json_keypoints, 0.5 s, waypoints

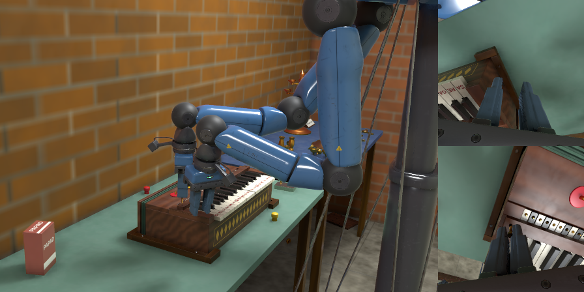R 472 164 175, 1 1 -100, 54 -84 0, 8. L 362 251 182, 17 -10 -98, 50 87 0, 26. Base. Camera -230 1257 677, 46 -85 -27, -87 -48 4
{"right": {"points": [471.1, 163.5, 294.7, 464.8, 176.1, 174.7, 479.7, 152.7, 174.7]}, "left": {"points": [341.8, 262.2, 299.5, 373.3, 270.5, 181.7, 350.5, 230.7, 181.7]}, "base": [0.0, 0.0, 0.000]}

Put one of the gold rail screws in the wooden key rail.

{"right": {"points": [471.1, 163.2, 286.9, 467.0, 172.9, 167.0, 477.7, 156.0, 166.9]}, "left": {"points": [341.8, 261.9, 299.6, 373.2, 270.3, 181.8, 350.4, 230.5, 181.8]}, "base": [0.1, 0.1, 0.000]}
